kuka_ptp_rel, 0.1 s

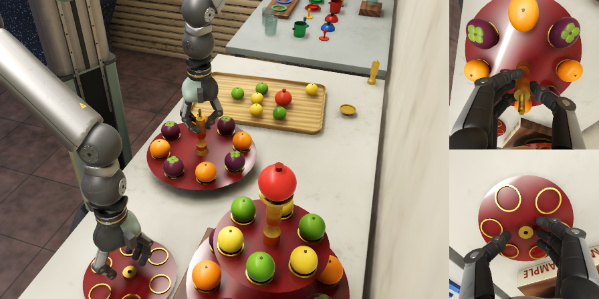R joints 78 30 -123 57 -52 11 31, 604 -333 845, 0 0 -100, -5 100 0, 43, tips 0 -32 145, 23 29 146, 0 29 146, -23 29 146. L joints 93 12 -122 101 -58 -4 46, 448 41 939, 0 0 -100, 66 75 0, 20, tips 0 17 144, 23 -10 144, 0 -21 147, -23 -10 144. Torso joints 887. Base. Camera 1129 -557 1585, -55 55 -63, 71 70 0

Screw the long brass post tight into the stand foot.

R: GRIP(43.2)
L: PTP_REL {A1 1.03, A2 -0.70, A3 -1.39, A4 0.18, A5 1.41, A6 0.64, A7 -11.25}
L: GRIP(6.0)
